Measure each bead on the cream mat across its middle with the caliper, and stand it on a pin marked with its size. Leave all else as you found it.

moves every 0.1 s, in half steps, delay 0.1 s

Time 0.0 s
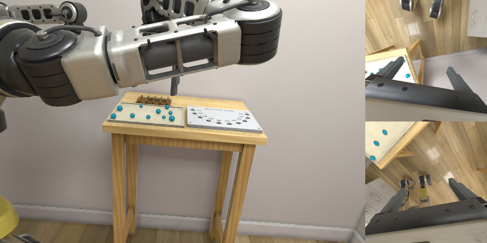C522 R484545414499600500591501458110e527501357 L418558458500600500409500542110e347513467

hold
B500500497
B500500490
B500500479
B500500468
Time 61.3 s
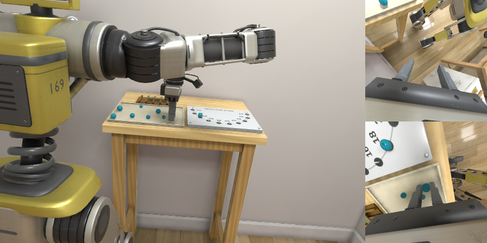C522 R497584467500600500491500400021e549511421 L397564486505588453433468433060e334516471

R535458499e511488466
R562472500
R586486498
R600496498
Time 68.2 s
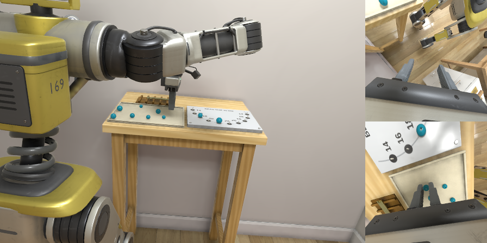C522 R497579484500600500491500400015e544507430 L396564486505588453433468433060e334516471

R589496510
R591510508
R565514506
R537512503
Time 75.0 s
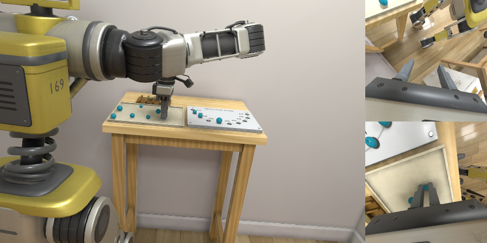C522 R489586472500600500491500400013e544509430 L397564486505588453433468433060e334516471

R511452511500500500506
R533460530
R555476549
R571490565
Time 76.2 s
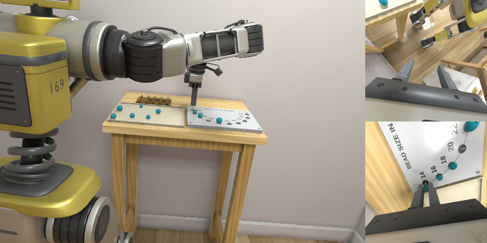C522 R517580497500600500491500400013e543509431 L397564486505588453433468433060e334516471

hold
hold
R499502501
R499506501
R500512500
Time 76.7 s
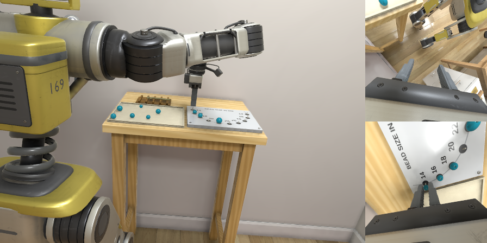C522 R517580497500600500491500400013e543510432 L397564486505588453433468433060e334516471

R500516500
R500516500
R500516500
R500512500
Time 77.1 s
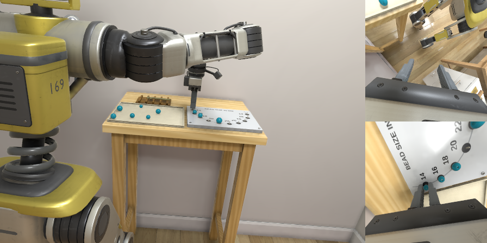C522 R517583497500600500491501400013e543511432 L397564486505588453433468433060e334516471

R500508500499500501510
R499504499500500500508
hold
hold
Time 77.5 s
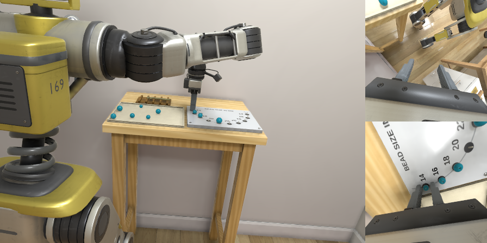C522 R517585497500600500491500400021e543511432 L397564486505588453433468433060e334516471

hold
hold
R501492501
R500482500
R496468499
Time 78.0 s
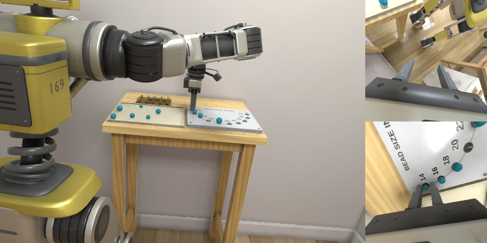C522 R517583497500600500491500400021e543511432 L397564486505588453433468433060e334516471

R486458494
R458464483
R429478472500500500508
R409490463e487480513
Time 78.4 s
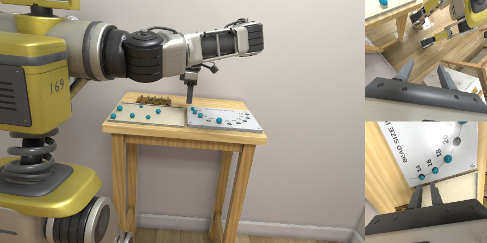C522 R508576494500600501491501400023e543508432 L397564486505588453433468433060e334516471

R401500461
R402512462
R412524463
R441526475
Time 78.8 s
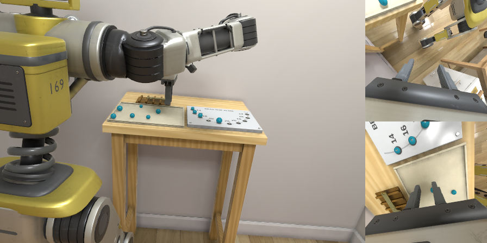C522 R487578485500600500491500400029e538506438 L397564486505588453433468433060e334516471

R467520487
R487512496
R497506500
hold
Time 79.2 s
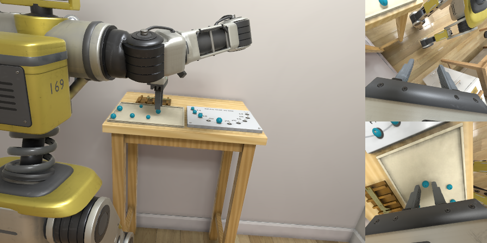C522 R483581484500600500491500400029e537507440 L397564486505588453433468433060e334516471

hold
R500500500
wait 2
R500504500
R500510500
R500520500
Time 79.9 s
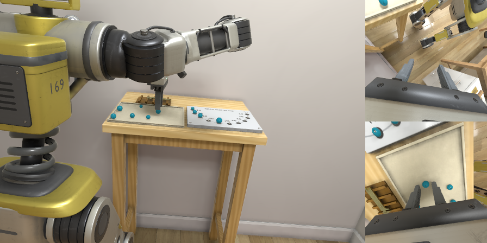C522 R483582484500600500491500400029e537507440 L397564486505588453433468433060e334516471

R500526500
R500520500
R500510500
hold
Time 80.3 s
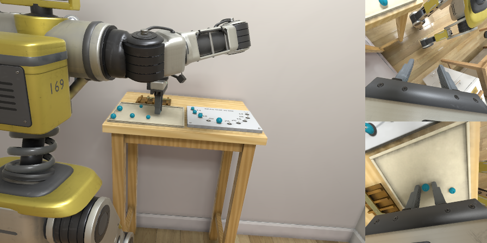C522 R483586484500600500491500400029e536509441 L397564486505588453433468433060e334516471

hold
R500500500500500500488
hold
hold
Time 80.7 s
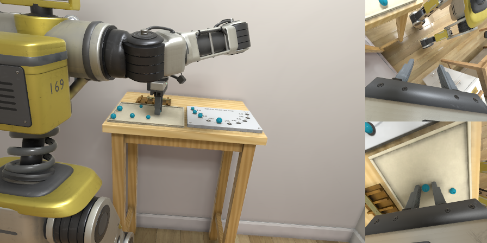C522 R483586484500600500491500400019e536509441 L397564486505588453433468433060e334516471

R500500500500500500497
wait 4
R500492500
R501480499
R506462500
R514452497e510474482
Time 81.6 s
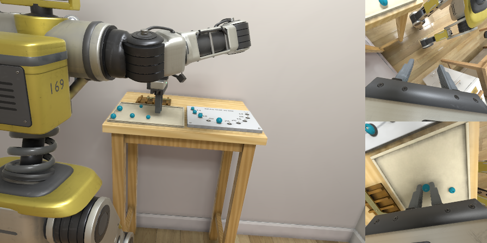C522 R483584484500600500491500400019e537507439 L397564486505588453433468433060e334516471

R542460489
R573474480
R595490473
R603498470
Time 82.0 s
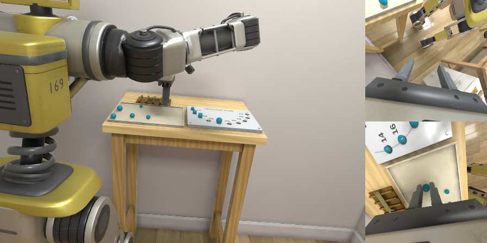C522 R495576481500600501491501400019e545506427 L397564486505588453433468433060e334516471

R606502470
R607504471
R605508471
R595512473
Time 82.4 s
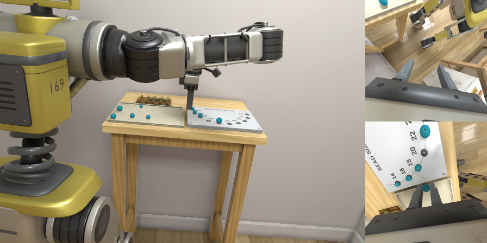C522 R518576474500600501491500400019e553512409 L397564486505588453433468433060e334516471

R566514481
R538512490
R517508497
hold
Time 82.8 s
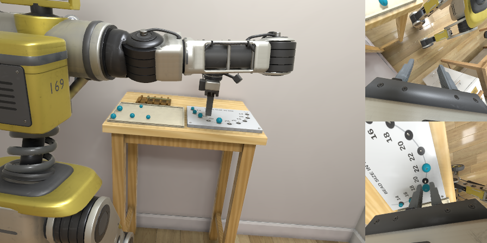C522 R531579470500600501491501400019e555515403 L397564486505588453433468433060e334516471

R500502500
hold
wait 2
R499502501
R497506503
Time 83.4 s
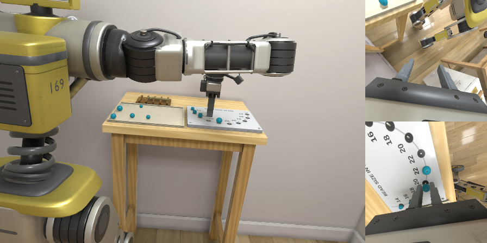C522 R531580470500600500491500400019e555515403 L397564486505588453433468433060e334516471

R499510501
R500514503
R501516501
R500516500
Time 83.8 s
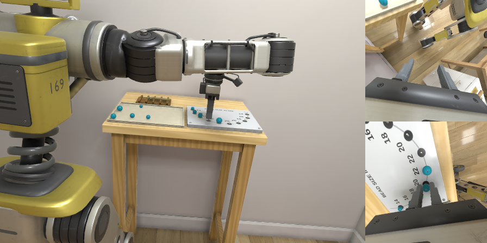C522 R531583471500600500491500400019e555515404 L397564486505588453433468433060e334516471

R500512500
R500508500500500500508
Re499492501
hold
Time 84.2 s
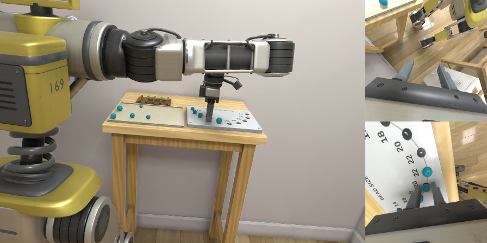C522 R531585471500600500491500400027e554515404 L397564486505588453433468433060e334516471

hold
hold
R500494500
R499486501
R497472500
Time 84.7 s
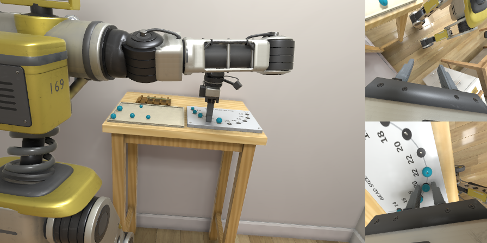C522 R530584471500600500491500400027e554514404 L397564486505588453433468433060e334516471

R489460497
R463464497
R435476497
R412490497
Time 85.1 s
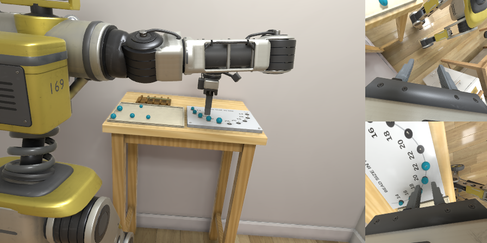C522 R525576470500600501491501400027e554513406 L397564486505588453433468433060e334516471

R398498497
R393500495e479472561
R393500495
R394502496
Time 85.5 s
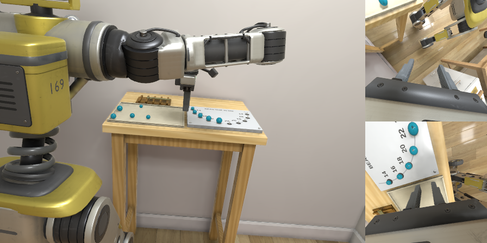C522 R503576470500600500491500400027e549507419 L397564486505588453433468433060e334516471

R395506495
R402514496
R414522496
R443524497e465496547
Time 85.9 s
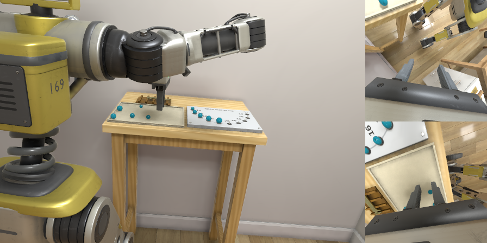C522 R481578469501600500491500400027e540505436 L397564486505588453433468433060e334516471

R473518499
R492510500
R500506500
hold
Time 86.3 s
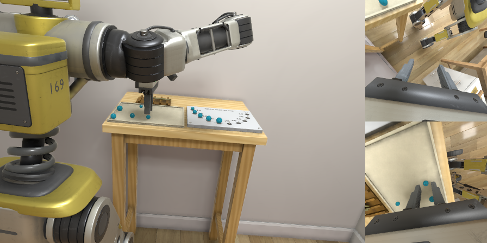C522 R475581468500600500491500400027e537505439 L397564486505588453433468433060e334516471

hold
hold
R501506501
R503512500
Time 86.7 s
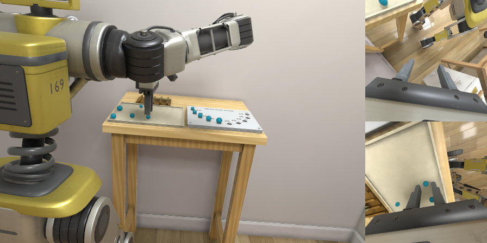C522 R475582469500600500491500400027e537505439 L397564486505588453433468433060e334516471

R503520500
R500526500
R500520500
R500510500
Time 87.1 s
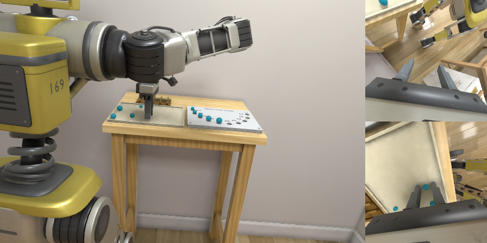C522 R475586469500600500491500400027e537508440 L397564486505588453433468433060e334516471

hold
hold
R500500500500500500486
hold
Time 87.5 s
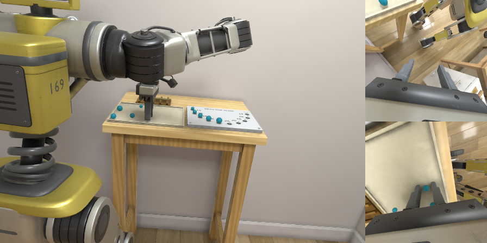C522 R475587468500600500491500400015e537508440 L397564486505588453433468433060e334516471

hold
R500500500500500500496
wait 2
R500492500
R500482500
R504464501
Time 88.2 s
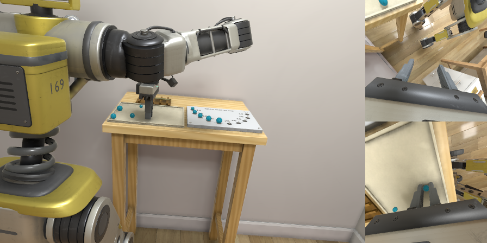C522 R475585468500600500491500400015e537507439 L397564486505588453433468433060e334516471

R514452503
R544458507
R572474513
R595490518e541506436
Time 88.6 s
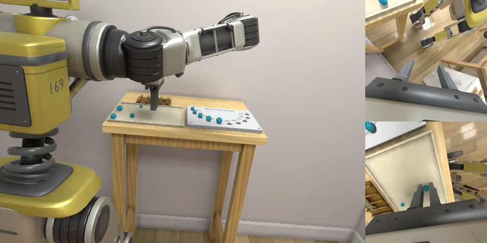C522 R484577470500600500491500400015e543506431 L397564486505588453433468433060e334516471

R605498520
R608500520
R609500521
R609500521
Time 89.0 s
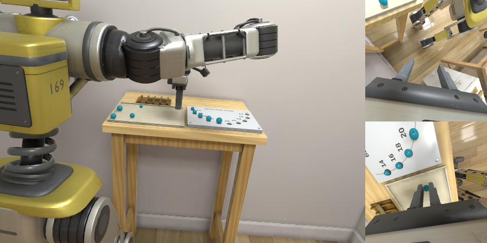C522 R508576474500600500491500400015e550509417 L397564486505588453433468433060e334516471

R609500521
R609500521
R608500522e504500484
R606500521
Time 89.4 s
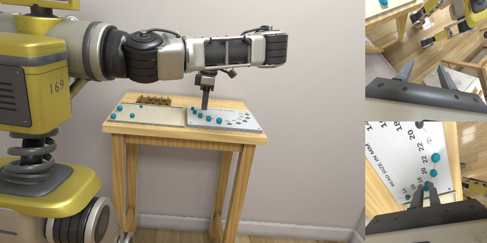C522 R532576479500600500491500400015e553511410 L397564486505588453433468433060e334516471

R606500521500500500500
R609502521
R609504521
R602508520
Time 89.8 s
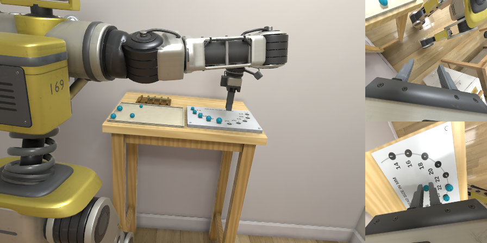C522 R556577483499600500490500400015e552512412 L397564486505588453433468433060e334516471

R592512518
R565514514
R535512510
R514506506
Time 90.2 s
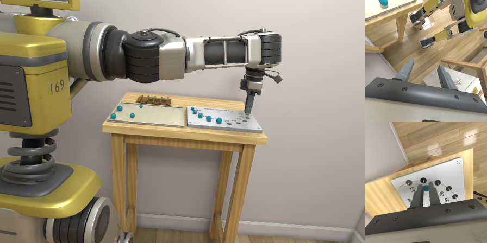C522 R571579486500600500491500400015e551514417 L397564486505588453433468433060e334516471

R503504503
R500504500
hold
hold
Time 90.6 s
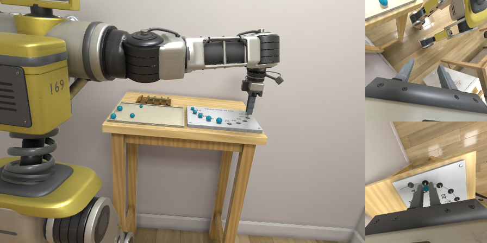C522 R571580486500600500491500400015e551514418 L397564486505588453433468433060e334516471

hold
R501502501
R504506504
R503510503
R501514501
R500516500
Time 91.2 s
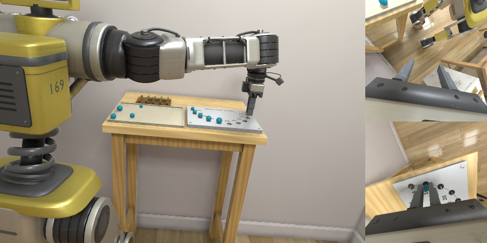C522 R572582486500600500491500400015e550515419 L397564486505588453433468433060e334516471

R499516501
R500512500
R500508500500500500510
R500504500500500500508
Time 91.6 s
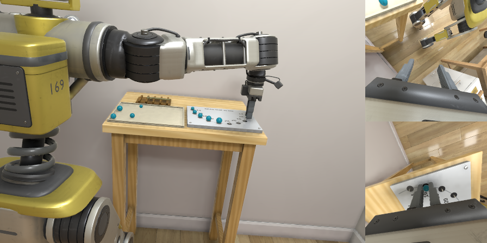C522 R572585487500600500491500400015e550516419 L397564486505588453433468433060e334516471

hold
hold
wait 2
R500492500
R499482501
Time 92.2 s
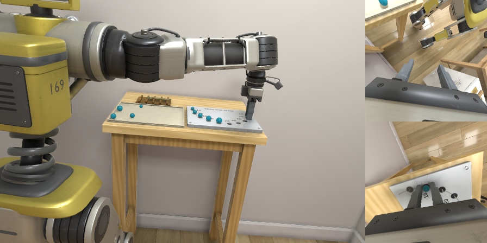C522 R572585486500600500491500400023e550515419 L397564486505588453433468433060e334516471

R494468500
R486458500
R459464504e501480490
R429478506e501480493
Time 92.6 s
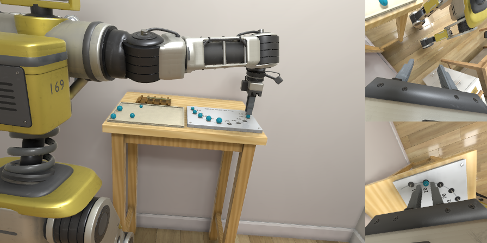C522 R569578487500600500491500400023e551512417 L397564486505588453433468433060e334516471

R405490507
R395496509
R391500510
R388500510
